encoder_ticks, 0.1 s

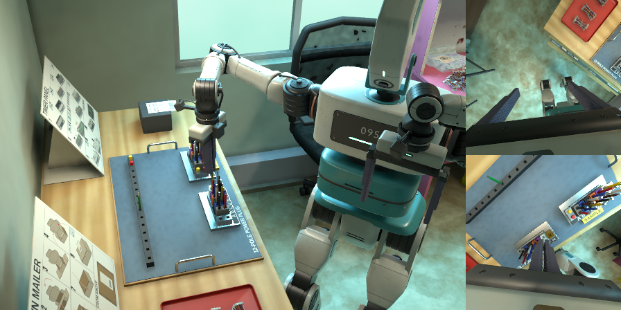R joints 81 106 -69 132 -77 97 -64, 256 -415 139, 0 4 -100, -100 -2 -1, 5. L joints 135 35 -98 106 -50 97 -109, 350 130 314, 0 0 -100, 0 -100 0, 128. Torso joints 310. Base. Camera 1253 233 1035, -71 -40 -58, -51 86 2
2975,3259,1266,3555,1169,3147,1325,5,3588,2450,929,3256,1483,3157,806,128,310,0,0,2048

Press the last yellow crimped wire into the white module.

2971,3259,1260,3551,1169,3142,1321,0,3587,2450,929,3255,1483,3157,806,128,310,0,0,2048
